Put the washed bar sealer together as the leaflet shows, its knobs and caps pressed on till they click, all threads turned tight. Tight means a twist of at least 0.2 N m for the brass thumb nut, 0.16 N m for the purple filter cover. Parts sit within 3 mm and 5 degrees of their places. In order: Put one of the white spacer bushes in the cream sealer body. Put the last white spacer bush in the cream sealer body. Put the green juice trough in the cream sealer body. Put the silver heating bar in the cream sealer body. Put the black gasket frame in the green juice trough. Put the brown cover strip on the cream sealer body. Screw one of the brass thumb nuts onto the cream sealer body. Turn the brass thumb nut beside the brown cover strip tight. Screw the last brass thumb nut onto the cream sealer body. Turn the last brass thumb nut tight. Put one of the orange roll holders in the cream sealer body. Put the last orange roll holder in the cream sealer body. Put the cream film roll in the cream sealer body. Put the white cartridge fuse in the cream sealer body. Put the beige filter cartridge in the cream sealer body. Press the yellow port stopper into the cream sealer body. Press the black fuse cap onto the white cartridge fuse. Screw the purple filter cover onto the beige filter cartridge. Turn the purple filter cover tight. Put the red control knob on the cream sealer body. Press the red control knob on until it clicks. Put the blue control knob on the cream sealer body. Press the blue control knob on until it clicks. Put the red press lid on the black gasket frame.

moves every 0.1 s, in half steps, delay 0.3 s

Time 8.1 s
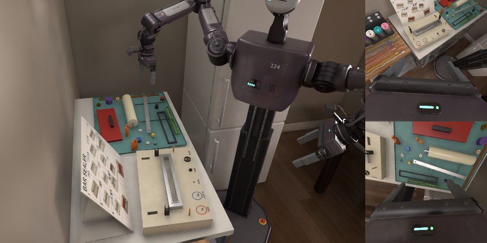C535 R465666576500600500447501585110e527576612 L597640414441576528544500590110e696591447

L502498502
hold
hold
hold
hold
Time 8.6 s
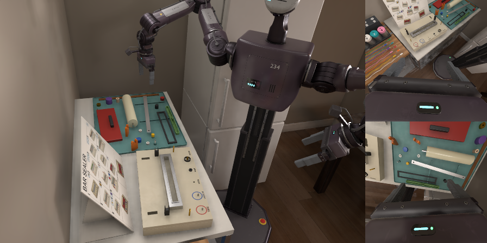C535 R464667577500600500448501585110e526576612 L599640413441574533548500588110e695591447

R504498503 L504500503
hold
R504498503 L504498503
hold
hold
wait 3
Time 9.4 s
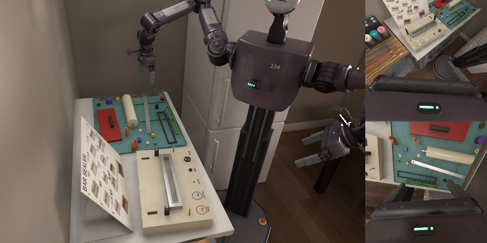C535 R464667577500600500448500585110e527576612 L599640414441574532548500588110e696591447

hold
R497522483500500500460
R491546462500500502460
R483568442500498500460
R480584429
R483594421500500500460
R491596421500500502460
R509598422500498502460
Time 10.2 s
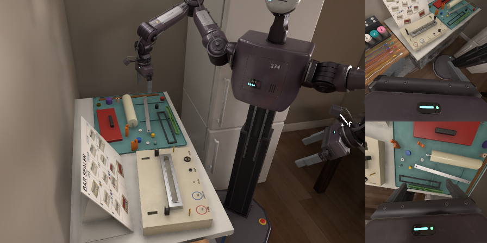C535 R462679567501600500447500585096e518580611 L600640414441574532548500588110e696591447

R525598426
R537596430
R543594437
R539584449500498502500
R528572461
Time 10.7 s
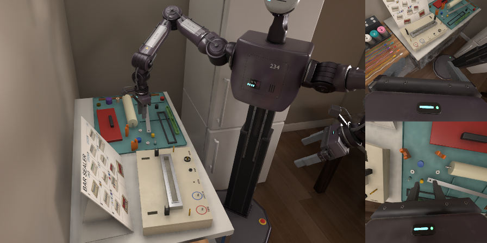C535 R463706546501600500446500584034e495594601 L599640414441574532548500588110e696592447

R516554479
R507536493
R504522501
R504512503
R502504500
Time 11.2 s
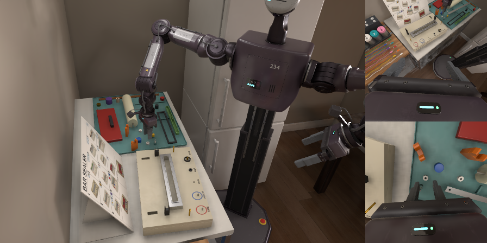C535 R470726534500600500446500584034e484608590 L599640413441574532548500588110e696592447

hold
hold
hold
hold
hold
hold
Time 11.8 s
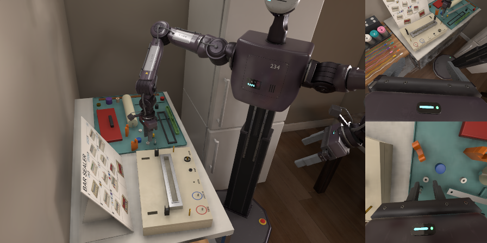C535 R470729534500600500446500584034e483610589 L599640413441574533548500588110e696592447

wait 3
R502516500
R500534500
R500538500
R502534500
R502518502
R502504502
